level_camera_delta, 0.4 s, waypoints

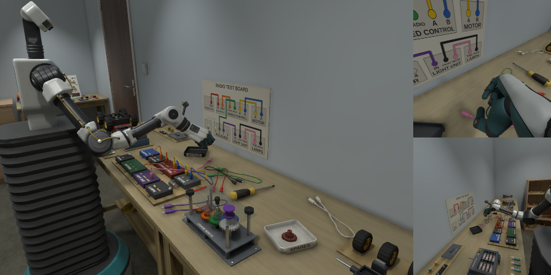R -18 429 1220, 22 85 47, 91 0 -42, 8, tips 17 30 106, 18 64 108, 6 43 74, -10 40 66, -21 39 60. Base. Camera 533, -1 31 95, 100 3 0

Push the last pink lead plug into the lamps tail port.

R501558501499499500501t500500500i501501500m500500500r500501500l500500500 B500499500
